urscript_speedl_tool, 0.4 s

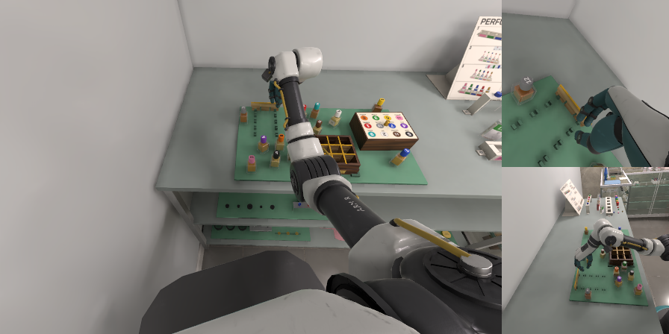R 98 491 635, -1 100 -1, -33 0 94, 13, tips 15 32 125, 24 60 125, 6 60 126, -10 41 66, -22 39 60. Base. Camera 579, 1 82 57, 100 -1 0

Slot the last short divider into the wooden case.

speedl(in_tool([0.039, 0.100, 0.033, 0.01, -0.01, 0.64]), a=5)
rq_move(222)
set_thumb([0.000, 0.000, 0.000])
set_index([0.000, 0.000, 0.000])
set_middle([0.000, 0.000, 0.000])
set_ring([0.000, 0.000, 0.000])
set_little([0.000, 0.000, 0.000])
set_base([0.000, 0.000, 0.000])
